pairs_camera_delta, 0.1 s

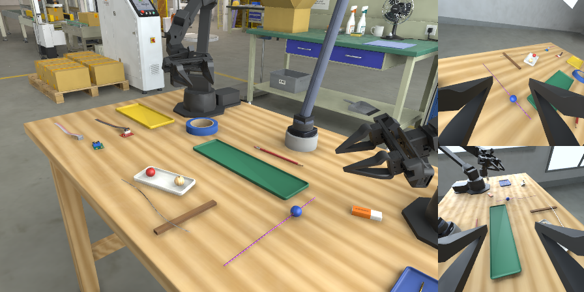R -50 -176 926, 45 76 -46, -85 22 -48, 66. L 237 26 615, -91 32 25, 1 -61 79, 50. Camera 454, 1 -90 -43

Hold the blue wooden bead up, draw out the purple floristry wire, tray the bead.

R: position x=+0 y=+0 z=+0 | L: position x=-8 y=+6 z=+23 rotation rx=+1.4 ry=-0.9 rz=-4.0
